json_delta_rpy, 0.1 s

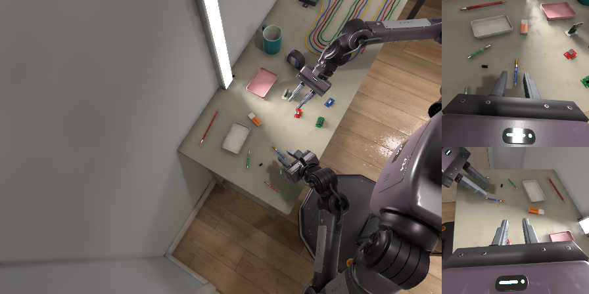R 465 -139 125, 26 73 -63, 96 -16 21, 28. L 407 36 53, 70 -25 -67, -34 -94 0, 32. Camera 308 355 1145, 28 -20 -94, -84 -53 -14

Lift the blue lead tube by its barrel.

{"left": {"position": {"x": 5.1, "y": -2.5, "z": -7.4}, "rotation": {"roll": -0.1, "pitch": -0.2, "yaw": 0.0}}}
